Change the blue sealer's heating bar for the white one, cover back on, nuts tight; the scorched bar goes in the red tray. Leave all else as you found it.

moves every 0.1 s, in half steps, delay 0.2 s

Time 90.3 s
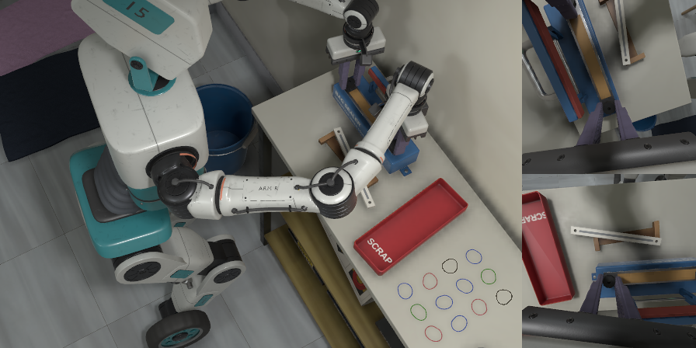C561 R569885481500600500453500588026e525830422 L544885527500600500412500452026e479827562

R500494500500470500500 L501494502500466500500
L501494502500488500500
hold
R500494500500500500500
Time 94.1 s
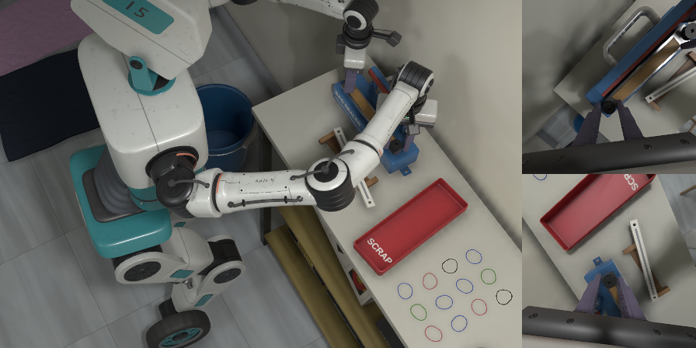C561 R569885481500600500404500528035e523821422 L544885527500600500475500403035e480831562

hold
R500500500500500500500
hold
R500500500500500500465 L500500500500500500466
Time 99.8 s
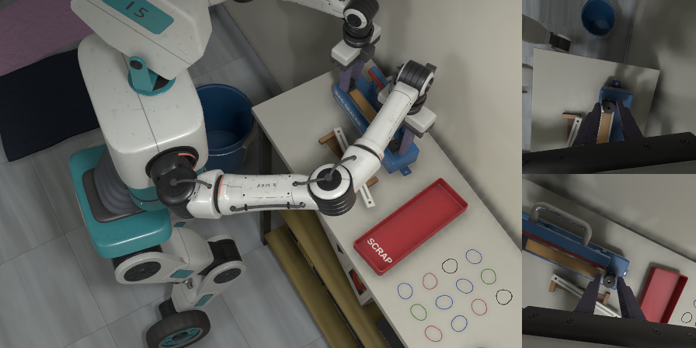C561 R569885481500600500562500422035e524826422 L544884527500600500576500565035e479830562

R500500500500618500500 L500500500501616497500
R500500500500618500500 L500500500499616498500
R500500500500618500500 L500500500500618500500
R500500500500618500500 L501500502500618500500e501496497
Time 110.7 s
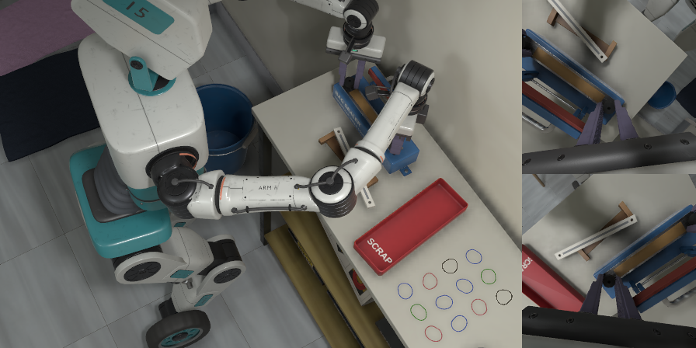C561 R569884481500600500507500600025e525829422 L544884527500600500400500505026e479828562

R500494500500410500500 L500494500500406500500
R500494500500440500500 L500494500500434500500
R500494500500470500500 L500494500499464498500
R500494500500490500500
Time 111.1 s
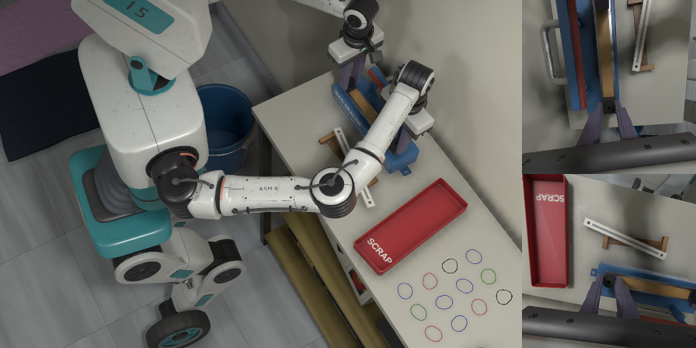C561 R569884481500600500437500578025e525830422 L544884527500600500424500435026e479827562

hold
hold
R500494500500502500510 L500494500500500500510
R500494500500508500500 L500494500500506500509
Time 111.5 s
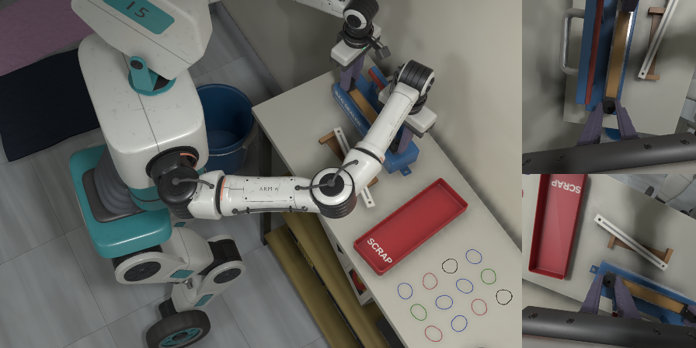C561 R569884481500600500431500572025e525830422 L544884527500600500431500428026e479827562

R500494500500536500500 L500494500499536498500
R497498499500568500500 L500494500500568500500
R497502499500594500500 L500498500500594500500e501498497
R499502498500610500500 L500504500500610500500
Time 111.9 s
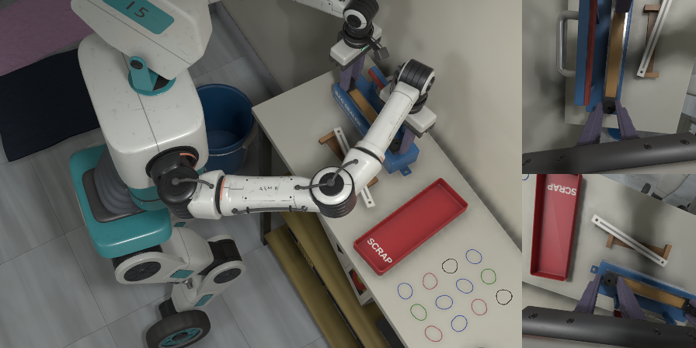C561 R570883481500600500445500584035e525830422 L544883527501600500419501442035e479827562

R500502500500616500500e497490499 L499502503500618500500
R500502500500618500500 L498502501501618502500
R500502500502618499500 L499500498500618500500
R500502500502618499500 L499500498500618500500e501498497
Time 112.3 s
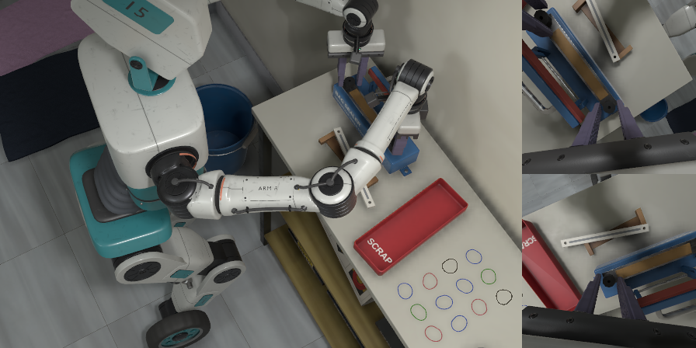C561 R569884481500600500513500599035e525829422 L544884527500600500400500509035e479827563

R500500500501618502500 L500500500500618500500
R500498500501618502500 L500500500500618500500
R500500500500618500500 L500502500500618500500
R500500500499618498500 L500500500502618499500e498500501
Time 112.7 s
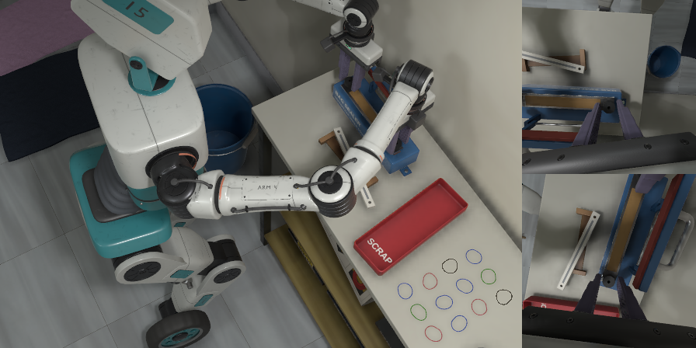C561 R569884481500600500591500542035e525828422 L544884527500600500454500589035e479829562

R500500500500618500500e497490499 L500500500502618499500
R500500500502616499500 L501500502500618500500
R500500500502618499500 L500502500500618500500
R500500500500618500500 L500502500500616500500
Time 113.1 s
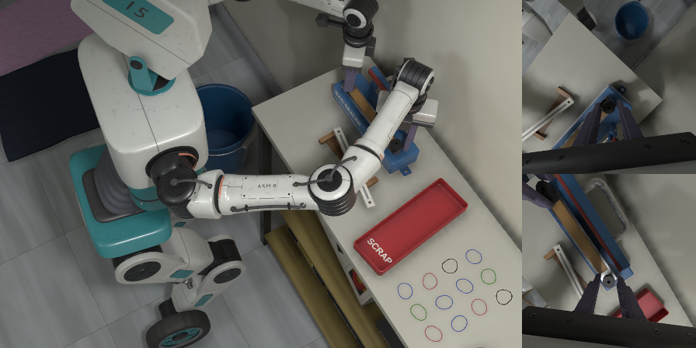C561 R569884481500600500590500456035e524826422 L544884527500600500540500591035e479829562

R500500500500618500500 L500500500500618500500e501498497
R500500500500618500500 L500500500500618500500
R500502500500618500500e496488501 L500498500500618500500
R498500501500618500500 L500500500500618500500
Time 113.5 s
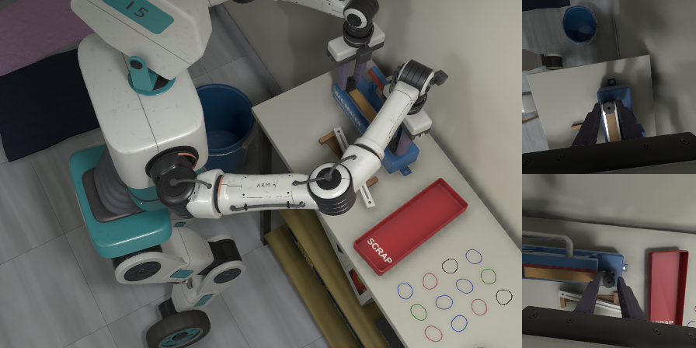C561 R569884481500600500522500402035e524825422 L544884527500600500597500526035e479830562

R500500500500618500500 L500500500499618498500
R500500500500616500500 L500500500499618498500e500498504
R500500500500616500500 L500500500500618500500
R500500500500618500500 L500500500500618500500
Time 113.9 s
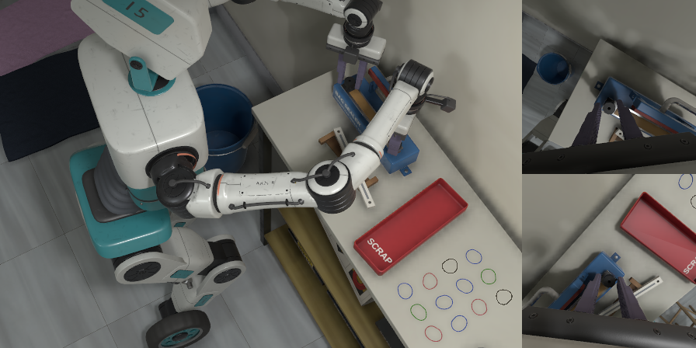C561 R569884481500600500438500422035e523823422 L544884527500600500581500441035e479830562

R500502500500618500500 L500502500500618500500
R500500500500614500500 L500502500500614500500e498496501
R500500500500590500500 L500500500499592498500
R500500500500562500500 L500498500499566498500
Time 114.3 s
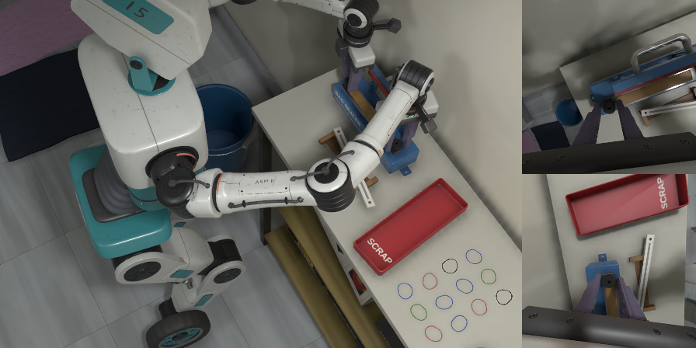C561 R569884481500600500400500498035e523821423 L544884527499600500505500400035e480831562

R500500500500532500500 L500500500500536500500
hold
hold
hold
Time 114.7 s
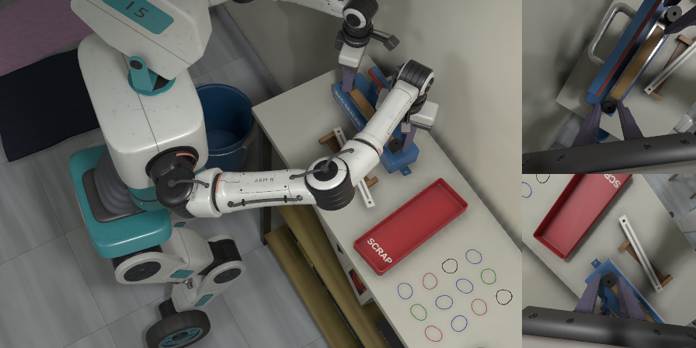C561 R569884481500600500407500537035e523821423 L544884527500600500464500407035e480831562

R500500500500500500465 L500500500500498500466
R500500500500492500500 L500502500500492500500
R500500500500460500500 L500502500500462500500
R500500500500426500500 L500500500500426500500
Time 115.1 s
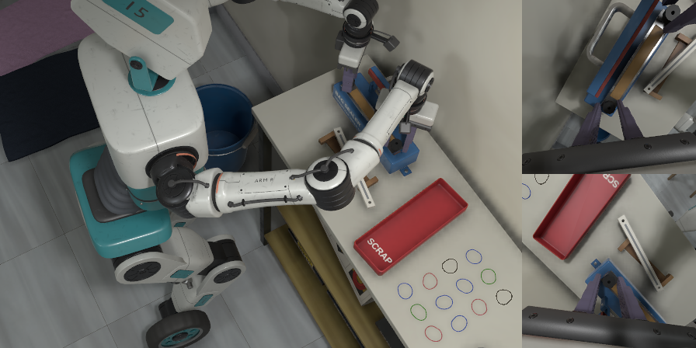C561 R569884481500600500406500535027e523821423 L544884527500600500467500406035e480831562

R500500500500402500500e499500496 L501498502500400500500
R500500500500388500500 L501498502500388500500
R500500500500384500500 L501498502500384500500e501490497
R500500500500384500500 L501498502500384500500
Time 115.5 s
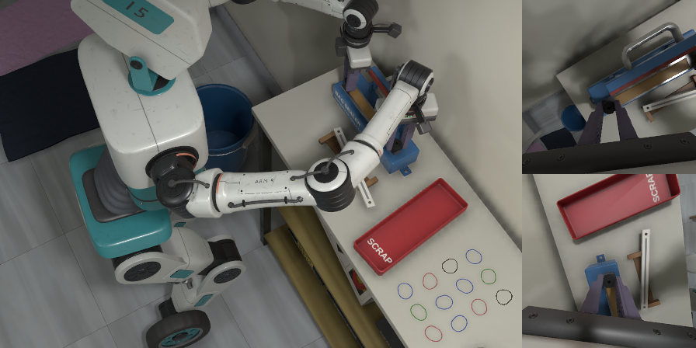C561 R569884481500600500402500478025e523821422 L544884527500600500524500403025e480831562

R500498500500382500500 L501498502500382500500
R500498500500382500500 L501498502500382500500
R502498499500384500500 L501498502500384500500e501494497
R502498499500384500500 L501496502500384500500
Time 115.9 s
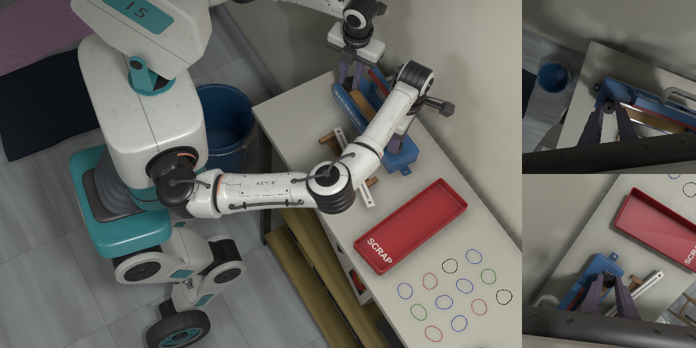C561 R569884481500600500465500406025e524824422 L544884527500600500594500467025e479831562

R502498499500382500500 L501496502500382500500
R500500500500382500500 L501496502500382500500
R501500502499384498500 L501496502500382500500e496492501
R501500502499384498500 L501496502500382500500
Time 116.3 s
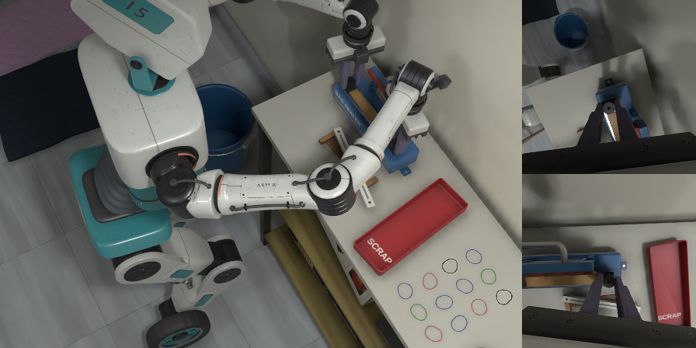C561 R569884481499600500541500409025e524825422 L544884527500600500591500542025e479830562

R501498502500382500500 L500498500500384500500
R500498500500382500500 L500500500500384500500
R500500500500384500500 L500500500500382500500e496494501
R500500500500384500500 L500500500500382500500
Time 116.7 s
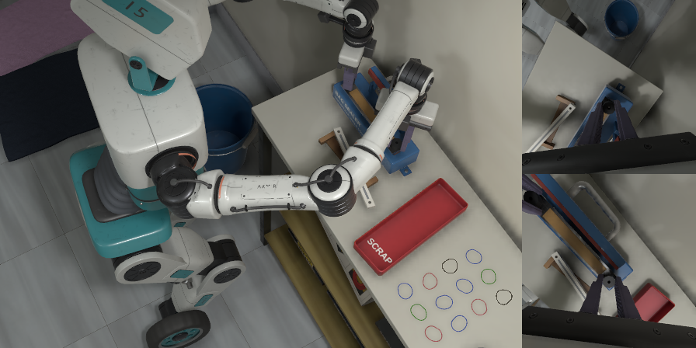C561 R569884481500600500599500485025e524827422 L544884527500600500514500599025e479829562

R500500500500382500500e501498502 L500500500500384500500
R500498500498382501500 L500500500498384501500
R500498500498384501500 L500498500500384500500e497490499
R500500500500384500500 L500498500500382500500
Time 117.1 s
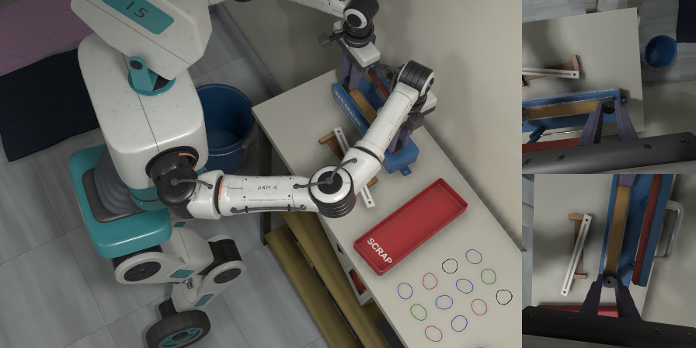C561 R569884481500600500581500558025e524828422 L544884527500600500441500581025e479829562

R500500500500382500500 L500498500500382500500
R500500500500382500500 L500500500500384500500
R500500500500384500500 L500500500500384500500e498494501
R500500500500388500500 L500500500500386500500
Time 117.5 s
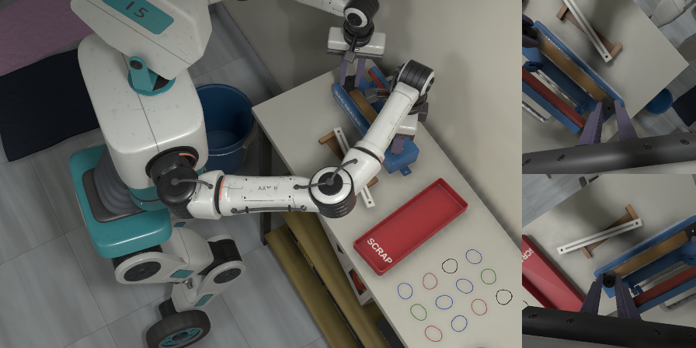C561 R569884481500600500495500600025e525829422 L544883527500600500400500494025e479828562

R500500500499410498500 L500498500500408500500
R500498500499438498500 L500500500500434500500
R500498500500468500500 L500500500500464500500
hold
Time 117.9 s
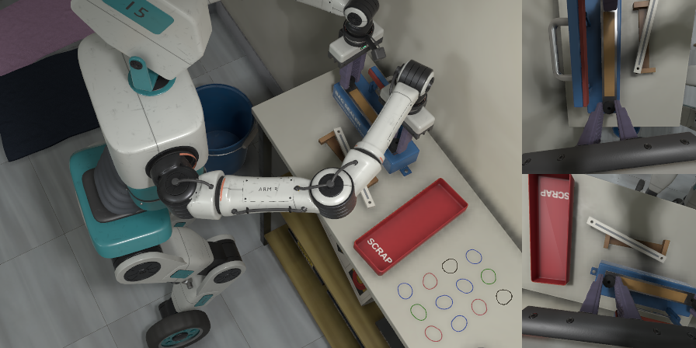C561 R569883481500600500434500575025e525830422 L544883527500600500427500432025e479827562

hold
hold
R500496500 L500496500
R500490500 L500490500
R500486500 L500486500
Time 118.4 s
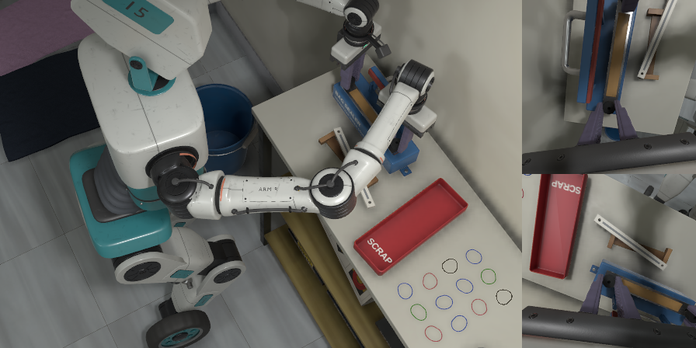C561 R569883481500600500431500572025e525830422 L544883527500600500431500428025e479827562

R499484498500502500500 L497486499502506499500
R498490484498512501500 L487490494500520500500
R495496465500528500500 L473494487500532500500e491490521
R490500435500550500500 L450498477500544500500e486488536
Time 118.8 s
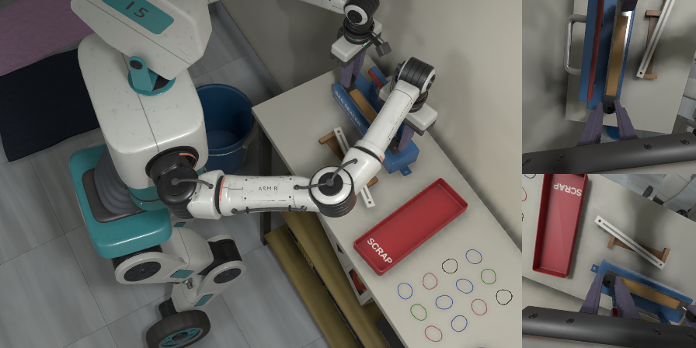C561 R569880481500600500432500573025e525828421 L544881527500600500428500431025e478825562

R486500413500570500500 L433500470500552500500
R488504421501580502500e479500429 L440506472501552502500
R491514443501584502500e482500447 L458514480499552503500
R495536472498584501500 L477536490499550503500
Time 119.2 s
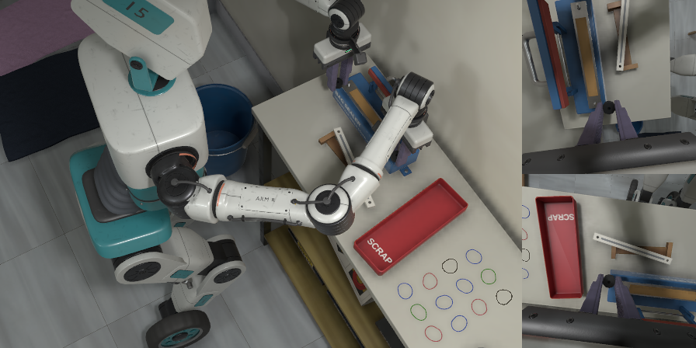C561 R567880466500600500469500595025e521829406 L533880522501600501409501459025e475824570

R499558492498584501500 L492558497498542501500
R502570499500584500500 L500572500500526500500
R502570499502586499500 L500574500500512500500
R500554500502584499500 L500558500500504500500
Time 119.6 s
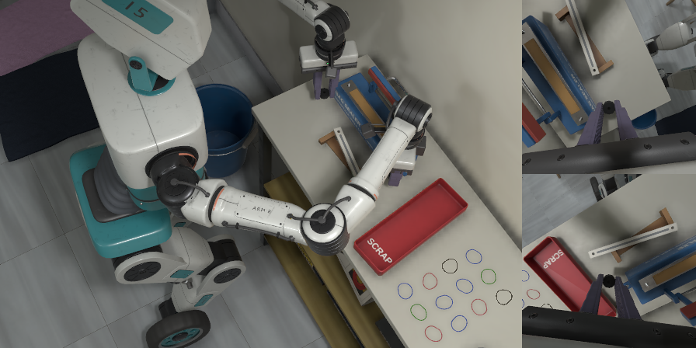C561 R566890460500600499531501595025e520833402 L529890520500600500400500492025e476830573

R498536501500580500500 L501540502
R498520501500562500500 L500522500
R500512500502542499500 L500508500
R502506499502522499500
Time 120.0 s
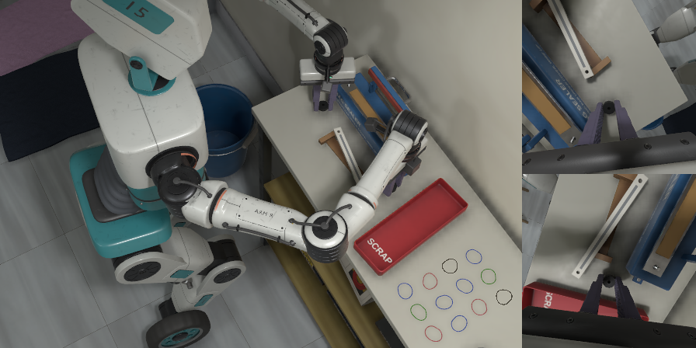C561 R566900460500600499580501560025e521836401 L528901520500600500400500496025e476836574

R500504500
hold
R500500500 L500500500
hold
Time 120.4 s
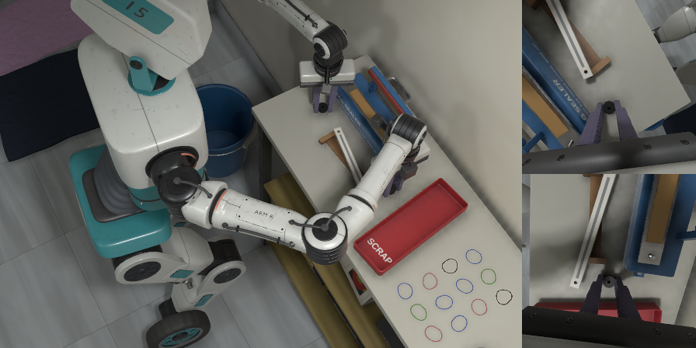C561 R566902460500600500588500548025e520837401 L529902520500600500400500495025e476836574

hold
R500500500500500500510 L500500500500500500518
R500500500500502500507
hold
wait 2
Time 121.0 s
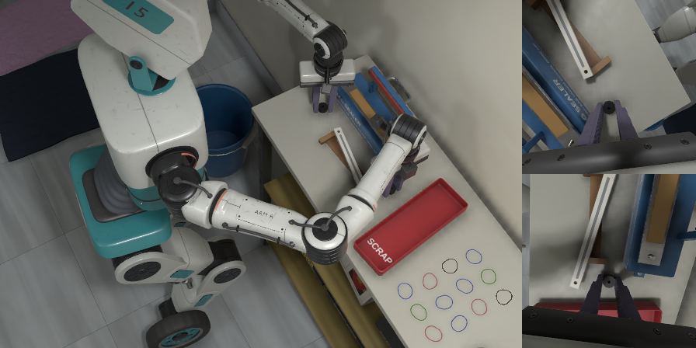C561 R566902460500600500588500547031e520837401 L529902520500600500400500495043e476836574

hold
R500498500 L500498500
R500486500 L500486500
R500468500 L500470500
R500438500e498468507 L500440500e495464498
R499414503501498502500 L502414499496498500500e491454499
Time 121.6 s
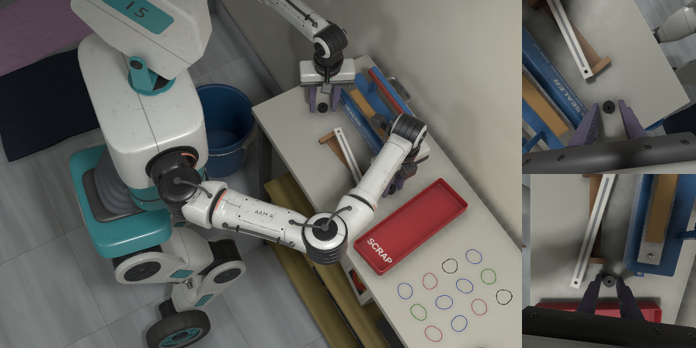C561 R566900460500600500588500547032e520836401 L529900520500600500400500495043e476834574

R498414507508498505500 L511414502483492496500
R499430513519500510500 L524432506467484492500
R499456520527500513500 L533460508452476487500
R499478524530500516500 L540482508440470485500
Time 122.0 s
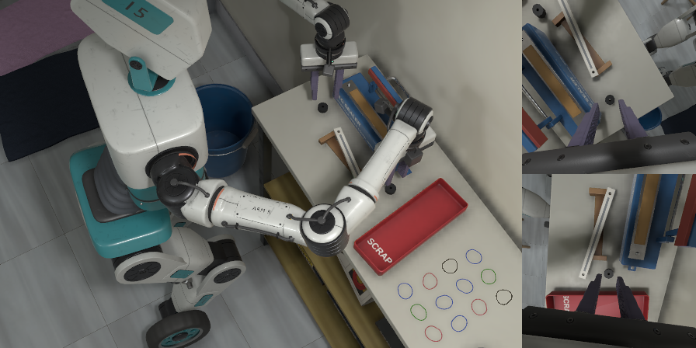C561 R566883461497600505588500548032e520829402 L530883520503600491400502491043e473828578

R497490525533500519500 L546490512436468484500
R497490525535500519500 L546490514436470484500e446570577
R497488525535500519500 L541492512443472486500
R499488524535500519500 L537496507452476487500
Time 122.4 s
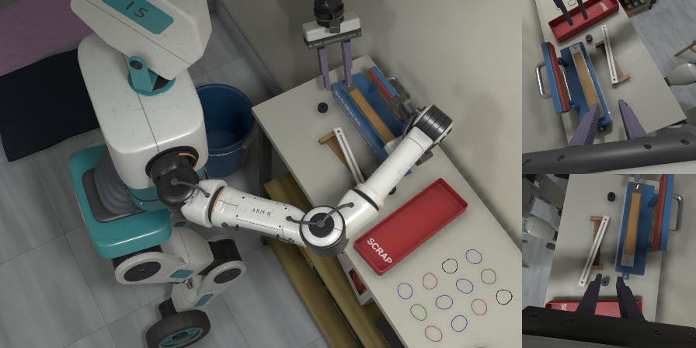C561 R566878466486596525588500548032e520831401 L538879522518588457405505470043e465838592

R499488524535500519500 L531514492469484491500
R499488524533500517500 L524532478485492495500
R499490520527500515500 L517540472
R499492515522500513500 L512540476498500501500
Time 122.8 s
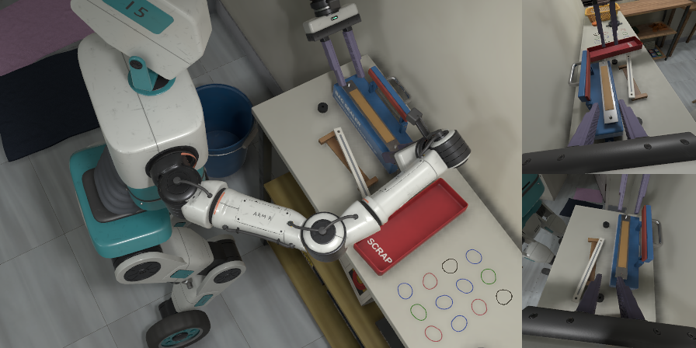C561 R565874472472581552588500548032e521838401 L547880522536565433412500452043e457853600

R499494509514500508500 L508528486
L504512494
R498498501 L500504500
hold
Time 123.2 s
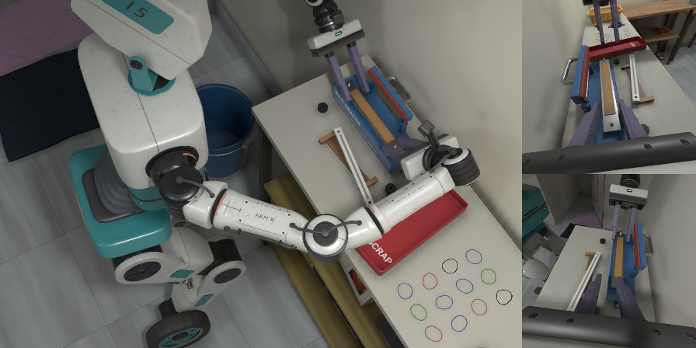C561 R565873475466571562588500548032e521840402 L549886518536564432412500452043e459856598

hold
hold
L500500500500500500460
L500500500500500500460
L500500500500500500460
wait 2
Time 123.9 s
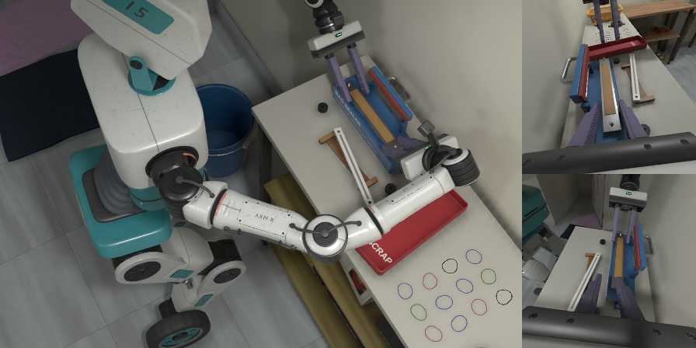C561 R565873475466571562588500548032e521840402 L549887518537564433412500452043e459856598

L500500500500500500468
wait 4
L499498498
hold
L500494500
L500488500
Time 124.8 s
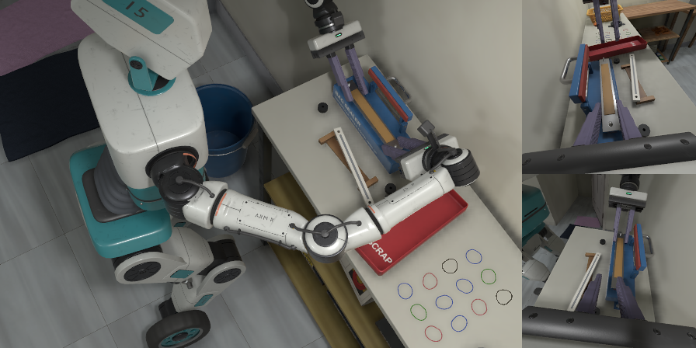C561 R565873475466571562588500548032e521840402 L549887518536564433412500452032e459856598

L500480500
L500474500
L498476501
L496484501
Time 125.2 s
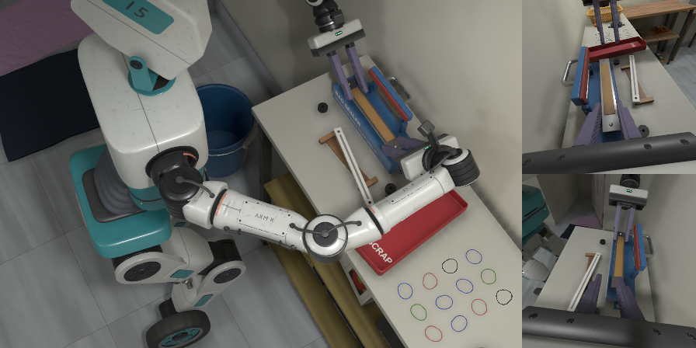C561 R565873475466571562588500548032e521840402 L549884518536564433412500452032e459854598

L485490512
L468490528
R501502502 L448486544
R500504506 L432482557e431490555
